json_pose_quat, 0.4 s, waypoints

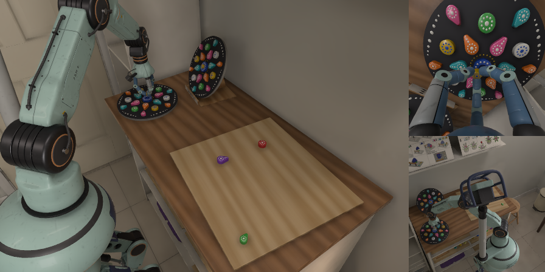R 382 422 60, 0 -2 -100, -2 100 -1, 11, tips 0 -13 145, 11 6 145, -13 7 145. Base. Camera 66 -633 721, 37 66 -66, 85 -52 -5
{"arm": {"position": [0.382, 0.422, 0.060], "rotation": [0.001, 0.010, -1.000, 0.008], "gripper": 0.011, "thumb": [0.000, -0.013, 0.145], "index": [0.011, 0.006, 0.145], "middle": [-0.013, 0.007, 0.145]}, "base": [0.000, 0.000, 0.000]}

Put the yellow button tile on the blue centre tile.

{"arm": {"position": [0.378, 0.434, 0.052], "rotation": [0.001, 0.011, -1.000, 0.003], "gripper": 0.009, "thumb": [0.000, 0.007, 0.133], "index": [-0.014, -0.008, 0.126], "middle": [0.014, -0.008, 0.125]}, "base": [0.000, -0.001, 0.000]}
